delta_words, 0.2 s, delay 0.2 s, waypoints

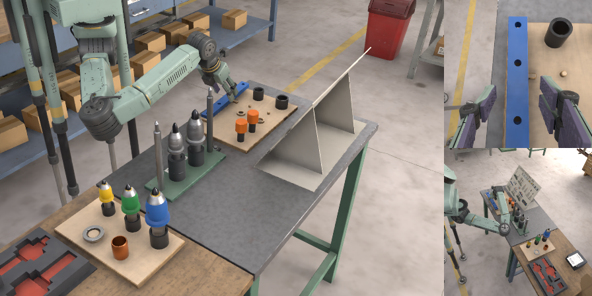R 22 762 1384, 30 85 43, 82 0 -57, 56. Base. Camera 1633, 1 59 81, 100 -2 0

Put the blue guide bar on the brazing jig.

R right 3 down 28 away 5 tipaway 0 B499500500
